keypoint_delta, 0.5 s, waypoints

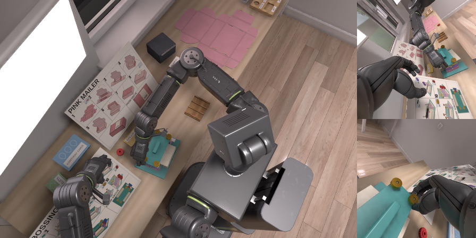R -126 1067 257, -2 100 -5, -30 -6 -95, 13, tips 5 26 104, 21 52 105, 6 51 105, -9 36 47, -18 35 43. L -228 855 160, 0 100 0, -17 0 -99, 40, tips 12 -13 104, 20 -66 105, 6 -66 105, -8 -34 55, -18 -33 50. Base. Camera 1178, 2 92 38, 100 -2 0

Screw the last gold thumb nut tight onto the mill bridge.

R501500500498498487502500512t520536481i495474488m499485494r500500500l501499501 L500500500502500504500500495t500501500i500500500m500500500r500500500l500500500 B500500500
